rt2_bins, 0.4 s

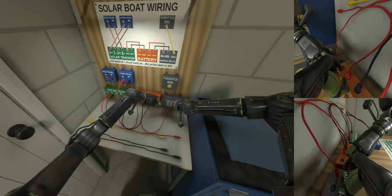R 625 -157 109, 77 -17 -61, 25 97 5, 11, tips 18 28 106, 17 66 108, 7 43 72, -10 41 63, -22 40 56. L 650 -50 110, 80 -9 -59, 29 93 25, 11, tips 18 -28 106, 18 -65 107, 7 -43 72, -10 -40 61, -22 -40 56. Base. Head -2 39. Camera 110 -5 585, 77 -3 -63, -3 -100 0

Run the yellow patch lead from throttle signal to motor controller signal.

0 97 131 147 129 130 111 227 128 128 128 128 128 128 128 128 128 128 128 129 128 128 129 102 152 138 125 127 144 227 128 128 128 128 128 128 128 128 128 128 128 131 128 128 128 128 128 128 128 128
